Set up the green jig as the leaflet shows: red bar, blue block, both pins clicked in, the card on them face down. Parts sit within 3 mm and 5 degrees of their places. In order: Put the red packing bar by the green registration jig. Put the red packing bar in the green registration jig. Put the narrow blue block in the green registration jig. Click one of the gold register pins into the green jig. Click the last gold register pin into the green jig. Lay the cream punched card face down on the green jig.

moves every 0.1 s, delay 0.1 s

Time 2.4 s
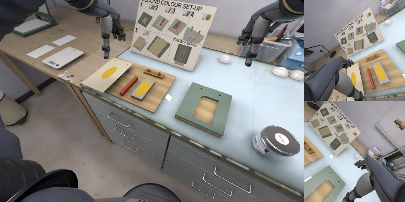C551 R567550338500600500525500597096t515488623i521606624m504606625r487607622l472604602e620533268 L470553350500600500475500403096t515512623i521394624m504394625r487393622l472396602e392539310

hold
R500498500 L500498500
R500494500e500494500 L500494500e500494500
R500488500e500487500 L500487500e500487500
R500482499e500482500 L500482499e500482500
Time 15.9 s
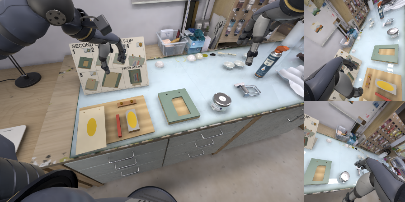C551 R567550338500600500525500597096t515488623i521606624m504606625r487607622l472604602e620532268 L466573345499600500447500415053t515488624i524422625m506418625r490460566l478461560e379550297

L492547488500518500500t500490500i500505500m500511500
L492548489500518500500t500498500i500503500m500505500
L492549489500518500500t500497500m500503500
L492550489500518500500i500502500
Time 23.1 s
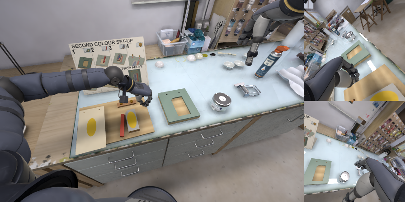C551 R567550338500600500525500597096t515488623i521606624m504606625r487607622l472604602e619532267 L490628349500600503404501472000t515455624i523448625m506448625r490460565l479461558e394568311

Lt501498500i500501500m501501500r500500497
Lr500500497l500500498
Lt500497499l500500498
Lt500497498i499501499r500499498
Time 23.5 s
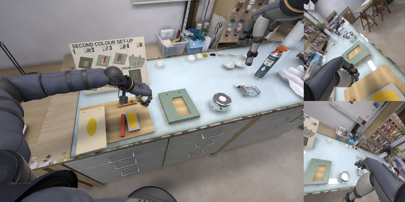C551 R567550338500600500525500597096t515488623i521606624m504606625r487607622l472604602e620532268 L490628349501600504404502472000t515456624i524447626m507448625r490460561l479461556e394568311

Lt500510502i502486502m500495501r500500501
Lt498534503i504460501m502468503r499499520l502503507
Lt501561494i502437490m502442495r497474549l500495534
Lt499564483i496441480m497436484r496428548l495459550
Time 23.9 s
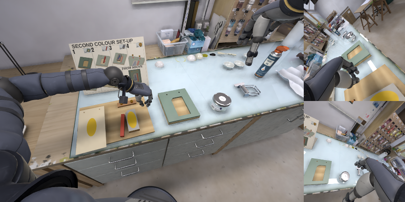C551 R567550338500600500525500597096t515488623i521606624m504606625r487607622l472604602e620532268 L490628349501600504404502472018t515468627i526431628m507438627r490461565l479462556e394568311

Lt500544482m496454481r497413521l492415522
Lt497523485i495485490m496477486r500437495l492424496
Lt500509493i498495496
Lt501504496r501492495l499490491
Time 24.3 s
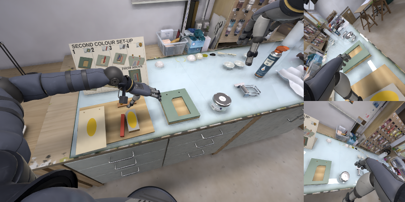C551 R567550338500600500525500597096t515488623i521606624m504606625r487607622l472604602e620532268 L490628349501600504404502472096t514534609i522372608m504371609r487373608l471383592e394568311

L499500500500499500500t501498502i500501501m500502502r500502502l500498498
L498500499500497500500t500496503i500503502m500502501r500503503
L495502497500493500500t500497503i500504503m500504504
L492503495499488499500t500496503m500502501
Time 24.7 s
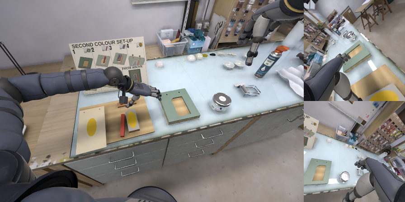C551 R567550338500600500525500597096t515488623i521606624m504606625r487607622l472604602e620532268 L489628349500600504404502470096t515534609i521372609m504371609r487373608l470378587e393568310

L489504493499485499500t500501500i500499500m500500501
L487504493499484499500t500498501i499500500m500501500
L486505493499483499500t500502498i500499500m500500501
L487505493499482500500t500498501i500502501
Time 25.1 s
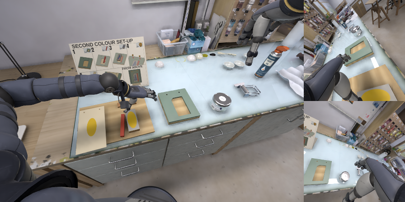C551 R567550338500600500525500597096t515488623i521606624m504606625r487607622l472604602e620532268 L484630346501600503415502448096t515531611i521374610m504373611r487373609l470378588e388569305

L487505492499482500500t500494504i500504502m500502501
L487505492499482499500t500501500i500501500m500501500
L487505493499482499500i500499500
L487505493499482500500t500504498
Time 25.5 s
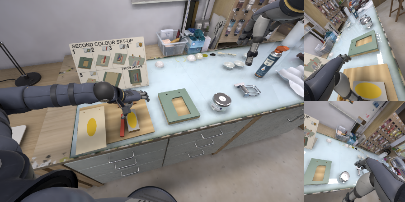C551 R567550338500600500525500597096t515488623i521606624m504606625r487607622l472604602e620532268 L478632342502600501433502426096t515530612i521376611m504375612r487373609l470378588e384571300

L487504493500482500500
L488504493500482499500
L488505493499482499500
L487505493499483499500
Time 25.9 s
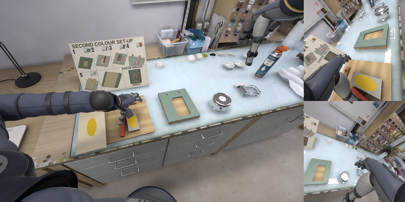C551 R567550338500600500525500597096t515488623i521606624m504606625r487607622l472604602e620532268 L473634340503600502453503412096t515532611i521375611m504374612r487373609l470378588e383572297

L486505492499483499500e498499497
L486505492499482500500e499500499
L487504493499482500500e500505498
L488505493499482499500e501506498
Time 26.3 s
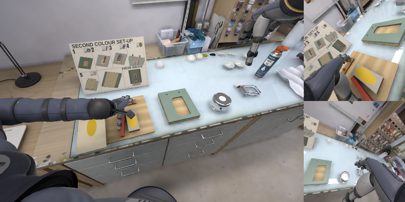C551 R567550338500600500525500597096t515488623i521606624m504606625r487607622l472604602e620532268 L467636336504600501479502402096t515532611i521375611m504374612r487373609l470378588e381573296

L488506493499483499500
L488506493499484500500
L489506493499486500500
L492507495499490500500
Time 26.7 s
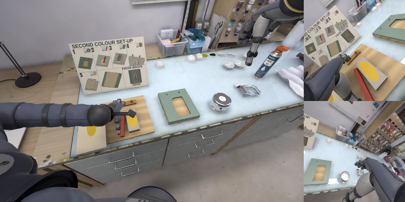C551 R567550338500600500525500597096t515488623i521606624m504606625r487607622l472604602e620532268 L461639333505600501508501400096t515532611i521375611m504374612r487373609l470378588e382576294

L495508497499493500500
L498507499
L500504500
L501502500
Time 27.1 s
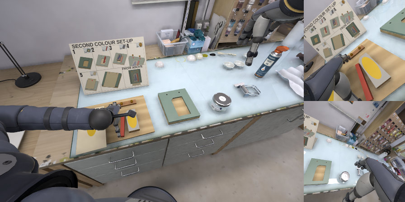C551 R567550338500600500525500597096t515488623i521606624m504606625r487607622l472604602e620532268 L459642332505600500517500401096t515532611i521375611m504374612r487373609l470378588e382577294

hold
hold
L500503500
L501507500t500499501m500499500r500502501l500501501
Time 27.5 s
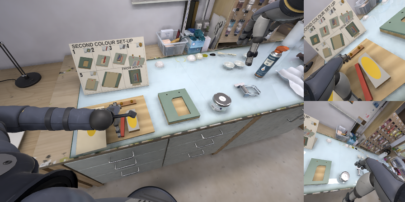C551 R567550338500600500525500597096t515488623i521606624m504606625r487607622l472604602e620532268 L459642332505600500516499401096t515532611i521375611m504374612r487373609l470378588e382578294

L502512499t500496502i500502501m500500501
L502515499501501500500t500499501m500502502
L501514500t500497501i500502501m500501500
L501512500500500500500t500494503i500503502m500502500
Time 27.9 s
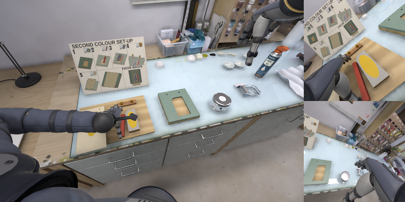C551 R567550338500600500525500597096t515488623i521606624m504606625r487607622l472604602e620532268 L460648332505600501515500401096t515530612i521376612m504375613r487375609l471379589e383581294

L500508500t500492504i500504502
L500504500t500493504
L500502500i500502501
Lt500501500i500499500r500505504l501504504
